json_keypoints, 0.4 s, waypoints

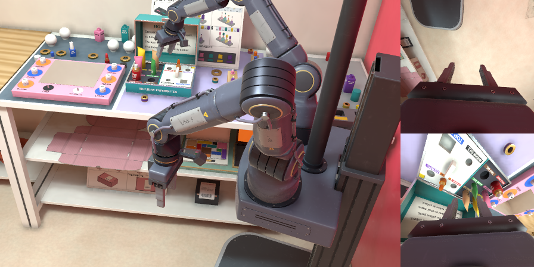R 640 -407 935, 36 -21 -91, 51 86 0, 45. L 310 311 927, 0 0 -100, 0 100 0, 60. Base. Camera -24 1056 1749, 25 -75 -61, -94 -35 5
{"right": {"points": [597.4, -381.7, 1043.9, 623.6, -434.9, 934.6, 656.7, -378.9, 934.7]}, "left": {"points": [309.9, 311.5, 1046.7, 309.7, 351.5, 926.7, 310.1, 271.4, 926.8]}, "base": [0.0, 0.0, 0.000]}

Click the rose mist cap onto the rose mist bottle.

{"right": {"points": [475.3, -469.6, 1043.0, 499.5, -523.0, 933.4, 533.7, -467.7, 933.2]}, "left": {"points": [310.0, 311.3, 1046.9, 309.8, 351.3, 926.9, 310.2, 271.1, 926.9]}}
